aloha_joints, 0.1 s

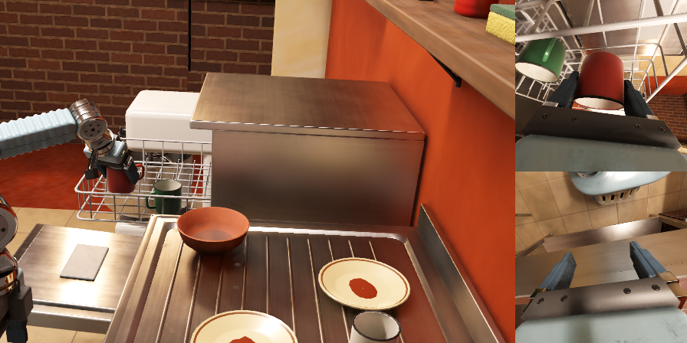R joints -16 -3 26 84 -15 111 37, 313 -138 942, 0 0 -100, 0 100 0, 94. L joints 21 -16 -7 87 -41 71 40, 315 597 904, 19 53 -83, -94 34 0, 73. Torso joints 248. Camera 646 -794 1529, 1 92 -39, 100 1 5
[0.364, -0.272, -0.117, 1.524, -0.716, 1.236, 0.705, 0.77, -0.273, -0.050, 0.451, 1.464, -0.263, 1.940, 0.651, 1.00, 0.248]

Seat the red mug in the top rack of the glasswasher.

[0.363, -0.272, -0.115, 1.521, -0.716, 1.239, 0.705, 0.67, -0.273, -0.051, 0.451, 1.464, -0.263, 1.940, 0.651, 1.00, 0.248]
